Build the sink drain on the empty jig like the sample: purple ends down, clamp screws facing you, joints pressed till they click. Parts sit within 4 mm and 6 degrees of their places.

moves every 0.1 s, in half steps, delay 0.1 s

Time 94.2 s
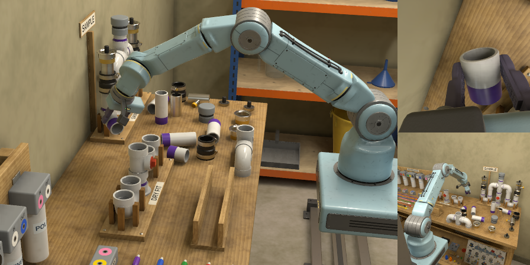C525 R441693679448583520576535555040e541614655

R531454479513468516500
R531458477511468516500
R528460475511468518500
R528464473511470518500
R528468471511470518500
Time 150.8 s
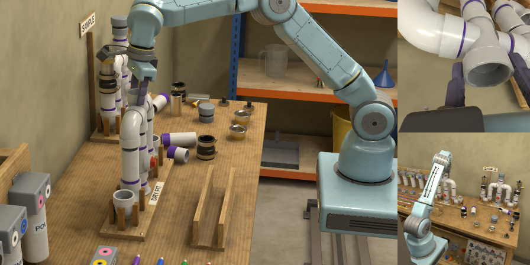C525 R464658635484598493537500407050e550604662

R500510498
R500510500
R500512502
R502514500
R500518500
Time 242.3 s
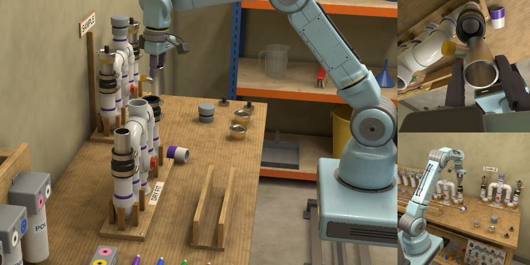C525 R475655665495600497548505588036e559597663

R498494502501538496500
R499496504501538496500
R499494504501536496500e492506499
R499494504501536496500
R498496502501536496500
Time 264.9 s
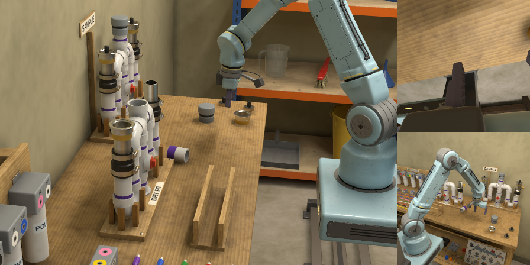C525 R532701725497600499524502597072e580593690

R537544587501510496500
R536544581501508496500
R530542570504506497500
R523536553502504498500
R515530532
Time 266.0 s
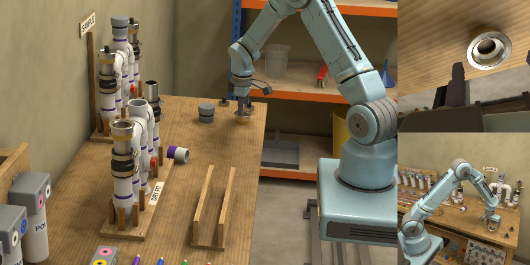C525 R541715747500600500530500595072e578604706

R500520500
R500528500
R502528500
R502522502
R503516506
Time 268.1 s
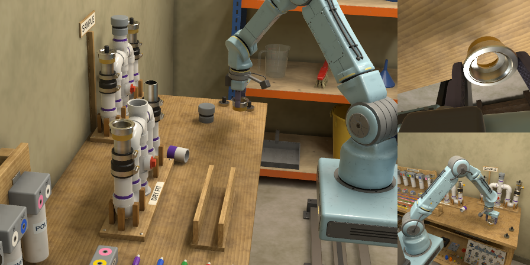C525 R536705741500600500532500595058e578599698

R439444427500502500500
R437446427
R439446427500502500500
R439446427
R439446425500502500500
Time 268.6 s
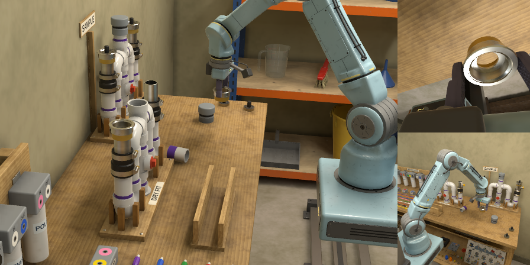C525 R519690721500600500533500594058e575593683

R439446425500504500500
R439448425
R439446427498502500500
R439446427498502500500
R439446427500502500500
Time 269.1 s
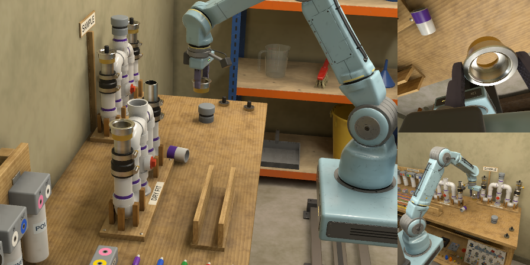C525 R502675700500600500536500593058e571591672

R439448427500502500500
R441448429500502500500
R439446427500502500500
R439446427500502500500
R439448427500502500500
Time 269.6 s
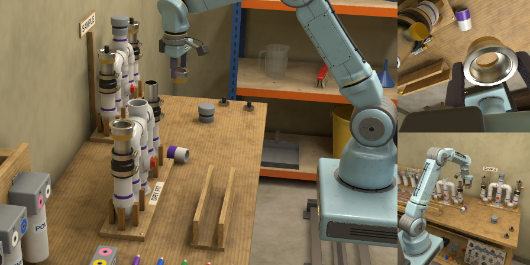C525 R485660680500600500538500593058e563594663

R439448427500502500500
R442458431500502500500
R449476440
R462496456498502500500
R480516475
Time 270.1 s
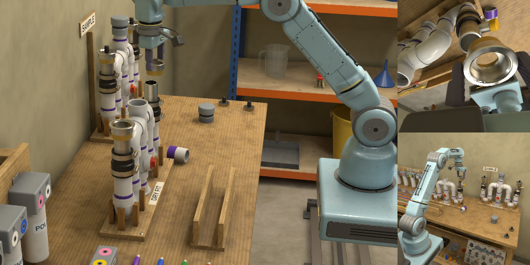C525 R471651663501600500540500592058e552602656

R492522491
hold
R500502500
hold
hold
R500504502
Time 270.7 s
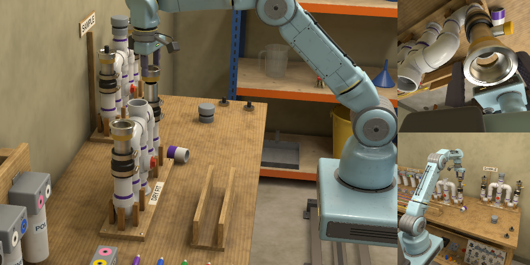C525 R470654662500600500540500592058e551603656

R500508502500500502500
R500512502
R500512500
R500514500
R500514500
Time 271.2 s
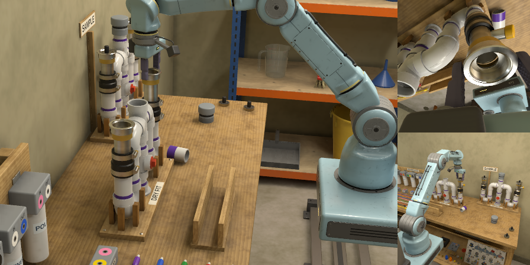C525 R470657662499600500540500592058e551602656

R500512500
R500512500
R500514500
R498518498498500498500
R498522498496500499500
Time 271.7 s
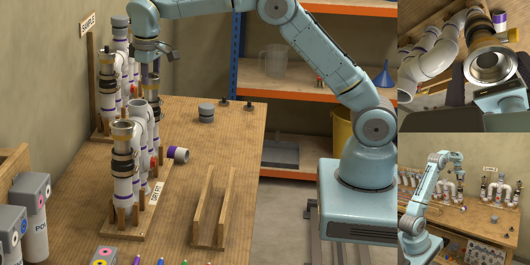C525 R470660662499600500540500592058e551603656

R498530498494500499500
R498534498
R496538499e493510517
Re493510517
hold
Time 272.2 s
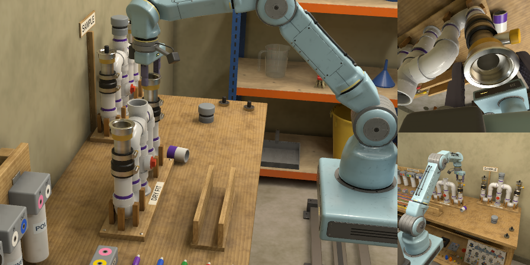C525 R470661662499600500540500592058e551603657

R496530499492500499500
hold
hold
R498520500498500498500
R500510500500500498500
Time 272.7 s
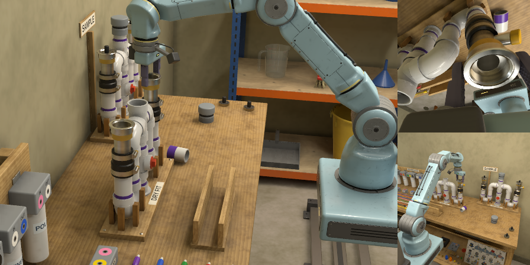C525 R470661662500600499540501592058e551603658

R500502500500500500500
R500498500502500500500
hold
hold
R500498502
hold
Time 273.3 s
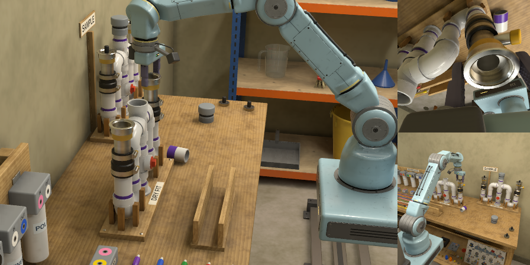C525 R470661662500600499540501592058e551603657

R500498502502500500513
hold
hold
hold
R500500500
R500500498
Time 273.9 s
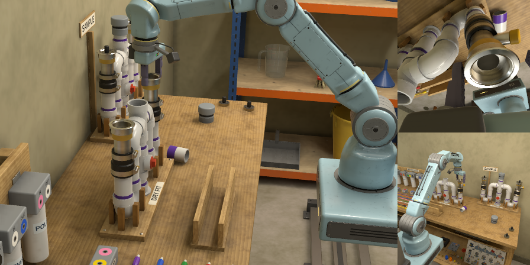C525 R470660662500600500540500592071e551603657

R499494496498500500500
R499468496
R500440502
R509432517502502502500
R518446536502504502500
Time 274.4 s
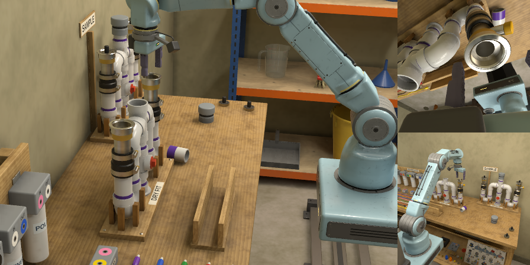C525 R471650663499600500540500591071e552602657

R528482560502506502500
R538518581505508503500
R543538590505508503500
R543540590505510503500
R541544586505510505500
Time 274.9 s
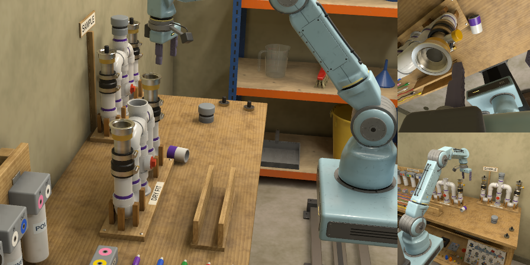C525 R481653684497600504547498588071e561595664

R541544586505510505500
R543544586507510505500
R541546586507510505500
R543546586505512505500
R541546586505512505500
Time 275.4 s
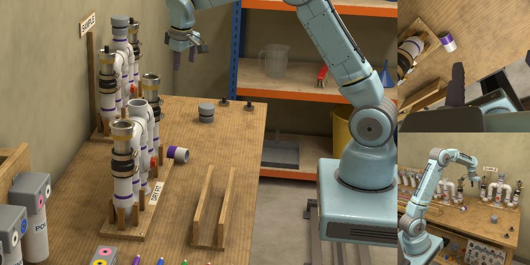C525 R492666708492599509556497583071e568593672

R541546586505510505500
R541546586505510505500
R541548586507512505500
R540548585507512507500
R540548585505512507500
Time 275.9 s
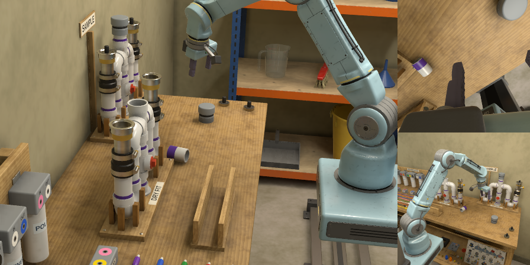C525 R504679731488598516564496576071e570595681

R541548586505510507500
R541548586505510507500
R540548585505510505500
R541550586503510506500
R538550585503510508500
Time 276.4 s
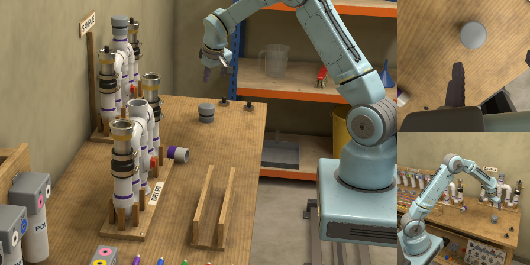C525 R515693755484597521572497570071e572601695

R538550585505510507500
R538552585505510505500
R538552583503510506500
R536552581503508506500
R530550572503506506500
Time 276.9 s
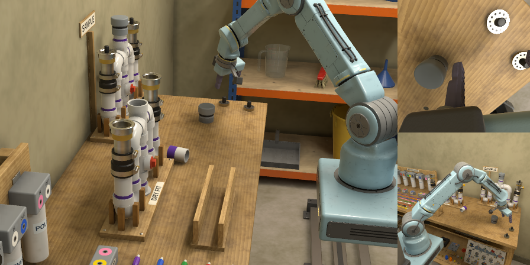C525 R525707778481595525578499563071e574612711

R522542557503504504500
R515534540502504502500
R508526525
R504514510
hold
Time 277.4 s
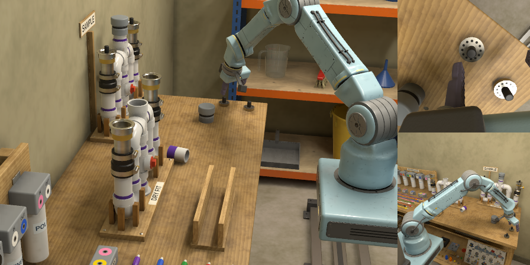C525 R529715788480594527579500561071e576620719

hold
hold
R497512505500500500460
R493524507500500502460
R491528508500500502460
R495522509500500500468
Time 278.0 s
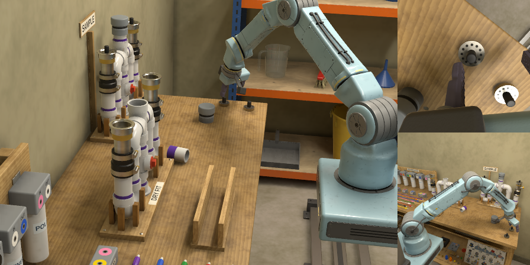C525 R528719789479594527579500561055e575623721

R499518508
R503512508
R503506506
hold
hold
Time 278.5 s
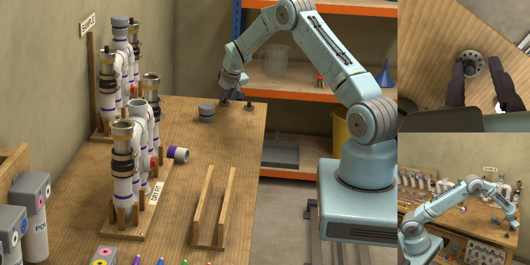C525 R528722791479594527579500561029e574626723

hold
R500500498500500500471
hold
hold
hold
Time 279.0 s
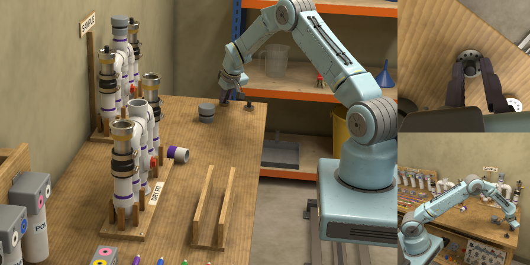C525 R528722791479594527579500561013e574625723

hold
hold
hold
hold
R500482500
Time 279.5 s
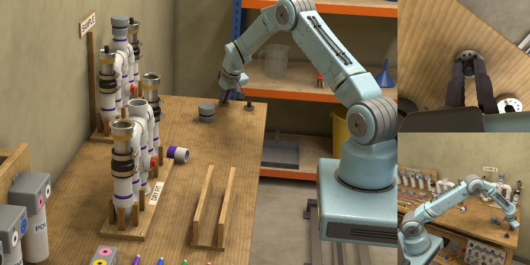C525 R528722791479594527579500561012e574625723

R500448500500498500500
R503428479500494498500
R505432442500492498500
R506444414500490498500
R510454401498488498500
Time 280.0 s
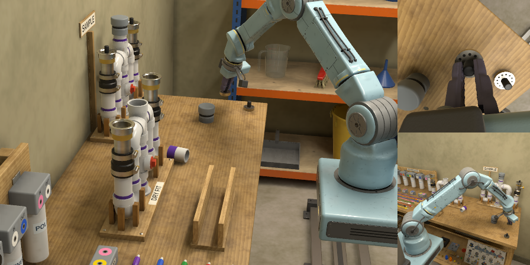C525 R529707780479594526576499565012e578611713

R507464397498486498500
R502466392498486498500
R496466393498486498500
R488464394498486498500
R485466395500486498500
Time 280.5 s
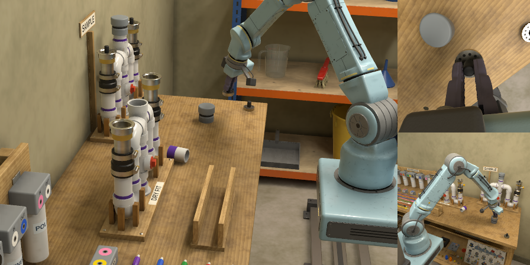C525 R529697751477595522567499574012e582595695

R481466396500486498500e514460441
R479466396498486498500e515466445
R477466398498484498500
R473466397498484500500
R471466397498484500500
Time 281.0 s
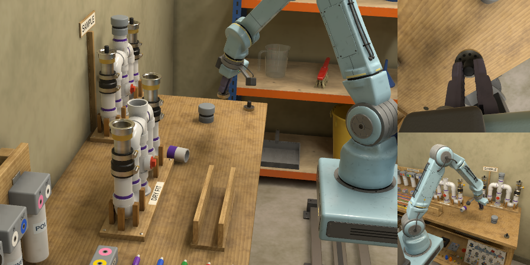C525 R523687722475595518556499583012e586585678

R471466399498484498500
R471466397500484498500
R471466399500484500500
R469466400498484500500
R467466400498484500500
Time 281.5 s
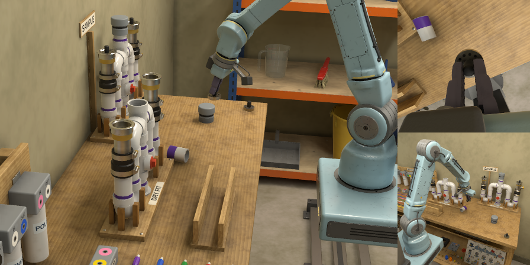C525 R515678694473595513542500591012e589581665

R465466400500484500500
R465466398500484500500
R467466400498484500500
R465466400498484500500
R463468401500484500500
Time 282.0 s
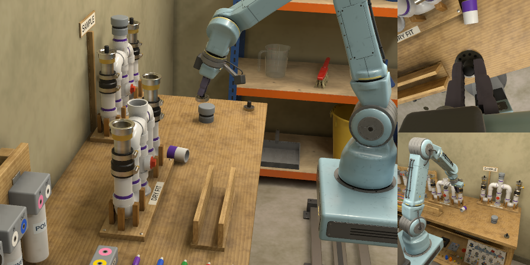C525 R505669667471595508528500596012e590579656

R463468401500484502500
R464466403498484502500
R461466401498484502500
R459468401500484500500
R457468402500484502500
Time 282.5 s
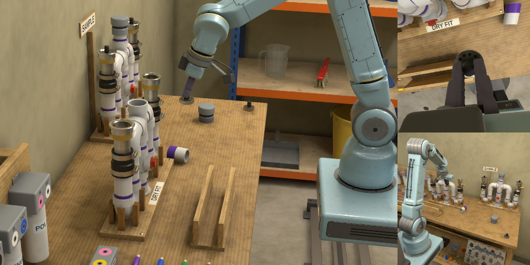C525 R495659640470595504513500599012e585581650

R456468404498486502500
R454468406498486502500
R452468409500486502500
R446468408500488502500
R440468411500488502500
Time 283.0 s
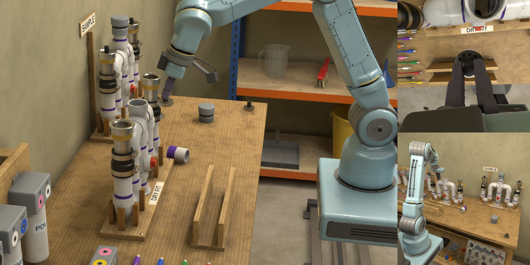C525 R481650614468595500500500600012e572587642

R437472415500488502500
R435476415498488502500
R438486421498488502500
R444498432500492502500
R457510450500496502500
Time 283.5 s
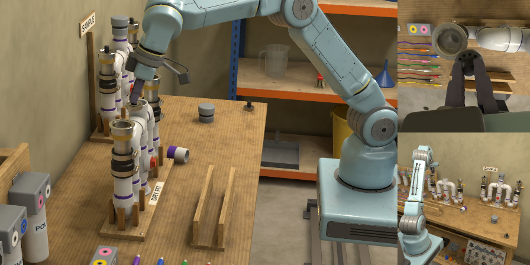C525 R465645592467594497490500599012e555601629

R474520468
R490518488
R497508496
hold
hold
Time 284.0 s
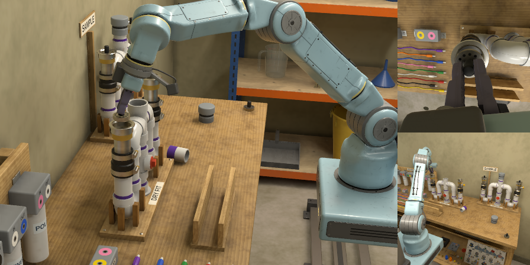C525 R461649588467594496489500599012e551605626

R500506500500500502500
R500510500503500504500
R500512500
R500512500e497500509
R500516502
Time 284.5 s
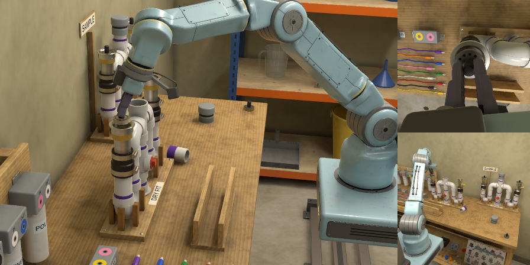C525 R461651588465594497489499599012e551605627

R500516502
R502514498
R500514498
R498520500
R498526498
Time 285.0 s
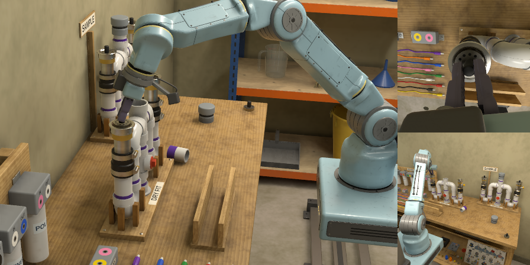C525 R461654588464593497489499599012e551605628

R496530499499500496500
R496530499
R496524499
R498522498
R498516498
R500508500
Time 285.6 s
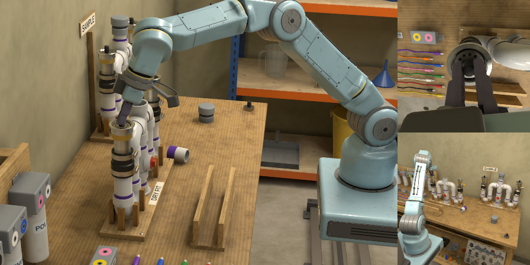C525 R461656588465594497489499599012e551605628

R500504500500500500500
R500500500
hold
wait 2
R500500500500500500513
hold
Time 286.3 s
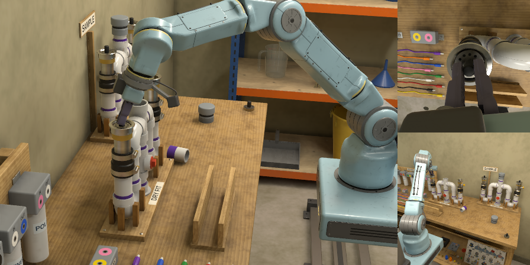C525 R461656588465594497489499599012e551605628

hold
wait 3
R500500500
R502498498
R506482499
R514456502
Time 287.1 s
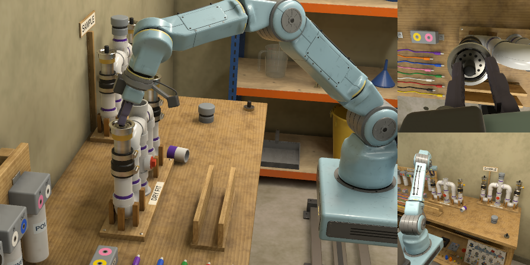C525 R461655588465594497489499599025e551604628

R528456524500502498500
R540482558499504496500
R543510586499504496500
R542522594497506496500
R542526594497506494500
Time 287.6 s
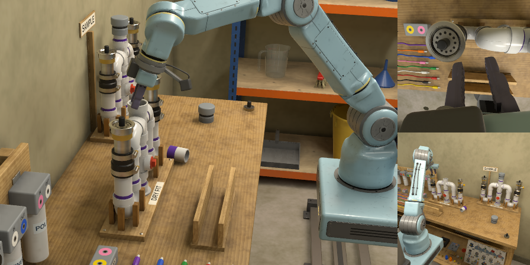C525 R471650602467594497492500600025e562593638

R542528594499506494500
R542528592499506494500
R541528590499506494500
R542528592499508494500
R542528592499508494500
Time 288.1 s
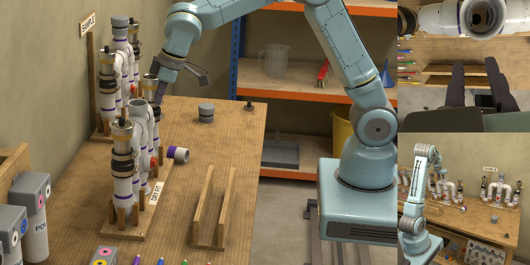C525 R482658627471596497498502600025e573586650

R540528593499506494500
R540530593499506494500
R542530592499508494500
R542532594499508494500
R540530593499508494500
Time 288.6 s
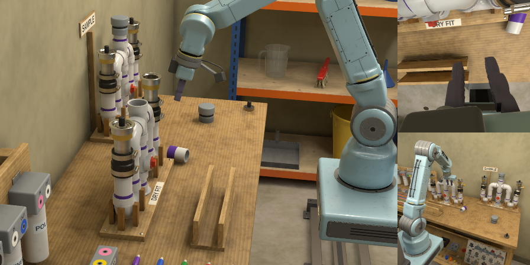C525 R494666653476597497506504600025e580583658

R540530593499508494500
R542530592499506494500
R542532592499508494500
R540532595501508494500
R540530593501508494500e505508542
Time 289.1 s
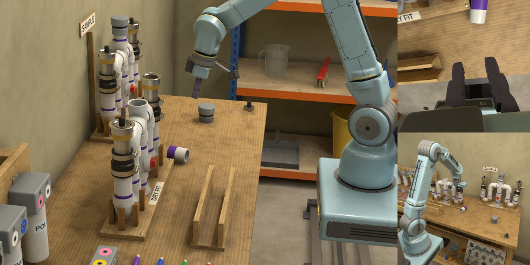C525 R505675678481598498513505599025e583583667

R542530592499508494500
R542530594499508494500
R540532593501508494500
R540532593501508494500
R542532592499508494500
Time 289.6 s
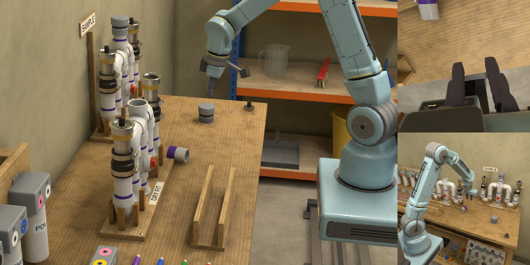C525 R517683704487599499521504598025e584586679

R542532592499508494500
R539532591501508494500
R540532593501508496500
R539534591499508496500
R540532593501508494500
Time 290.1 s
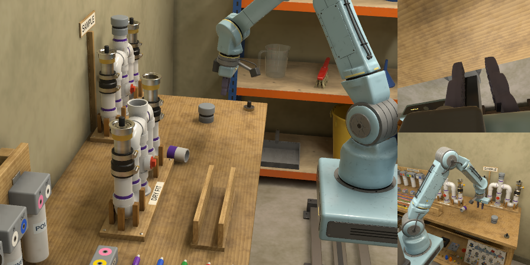C525 R528692729492600499528503596025e584593693

R539534591501506494500
R539534591501506496500
R542536592501508496500
R539536591501506496500
R539536591501506496500
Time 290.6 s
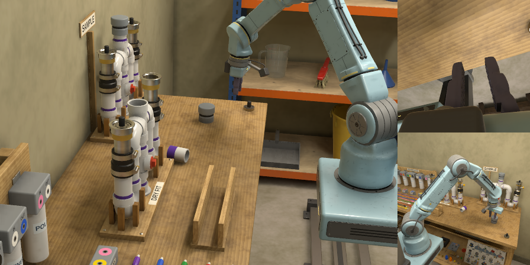C525 R539702754497600500534501594025e584603708

R539538591499506496500
R536538583499506496500
R532538572502504498500
R523532551502502498500
R516524534
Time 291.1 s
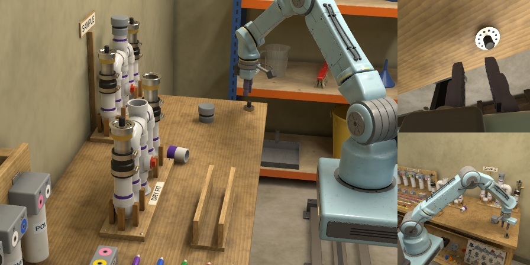C525 R549712776500600500539500592025e585615721

R507518519
hold
hold
hold
hold
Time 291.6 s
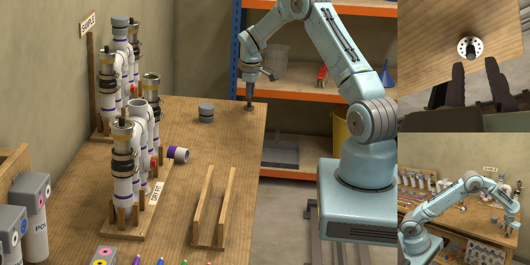C525 R550715780501600500539500592025e585618723

R500514500502500502504
R500526500
R500528498500502502500
R500524500
R503518504
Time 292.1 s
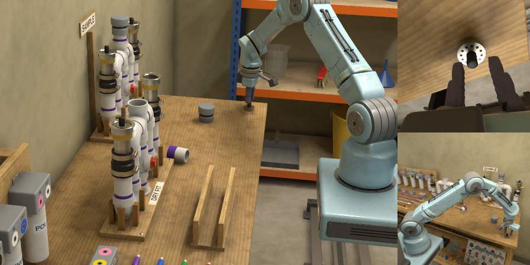C525 R550720780499600501539499592029e584620724

R503514506
R501506504
hold
R500500500
hold
R500500500500500500471
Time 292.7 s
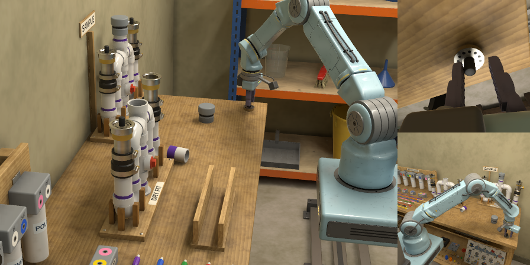C525 R551722781499600501539499592029e584621725

hold
hold
hold
hold
hold
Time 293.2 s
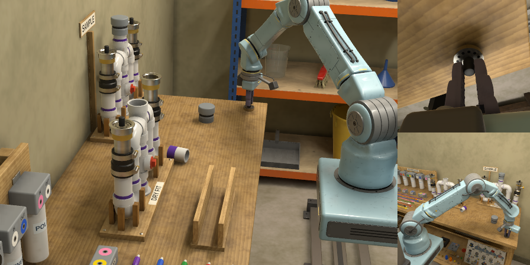C525 R551722781499600501539499592012e584621725

R500494500
R500464500500500498500
R497434494498500498500
R481422471
R463428447
